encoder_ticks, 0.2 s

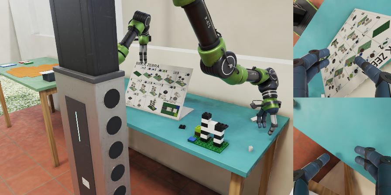R joints 14 26 52 -34 -98 -59, 540 -399 53, 0 0 -100, 69 72 0, 50, tips 0 -34 145, 12 33 146, -12 33 147. L joints 1 -3 135 -23 -98 -153, 433 268 311, 0 0 -100, 79 61 0, 50, tips 0 34 145, 12 -33 146, -12 -33 146. Torso joints 727. Base. Camera -533 -671 581, 67 65 -35, 69 -73 -2
2207,2340,2639,1656,929,1377,50,0,-34,145,12,33,146,-12,33,147,2059,2012,3589,1789,935,302,50,0,34,145,12,-33,146,-12,-33,146,727,0,0,2048

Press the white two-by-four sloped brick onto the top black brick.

2207,2339,2641,1656,928,1376,50,0,-34,145,12,33,146,-12,32,146,2060,2012,3590,1790,935,302,50,0,34,146,12,-33,146,-12,-33,146,727,49,21,2049
